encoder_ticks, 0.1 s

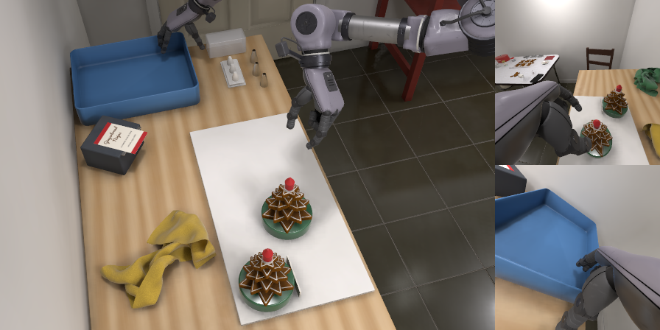R joints 34 -19 44 152 44 -160, 621 41 52, 0 0 -100, 100 0 0, 96, tips 15 -12 123, 26 105 124, 5 106 125, -16 106 122, -40 102 103. L joints -27 68 122 25 -102 168, 338 590 251, 39 22 -89, 61 -79 8, 32, tips 15 -14 124, 23 -78 126, 5 -43 74, -11 -40 66, -27 -38 59. Torso joints 717. Base. Camera 486 1317 1062, -3 -62 -78, -100 5 -1
2431,1833,2548,3780,2548,223,96,15,-12,123,26,105,124,5,106,125,-16,106,122,-40,102,103,1746,2826,3435,2334,887,3957,32,15,-14,124,23,-78,126,5,-43,74,-11,-40,66,-27,-38,59,717,0,0,2048

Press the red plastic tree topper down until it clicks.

done
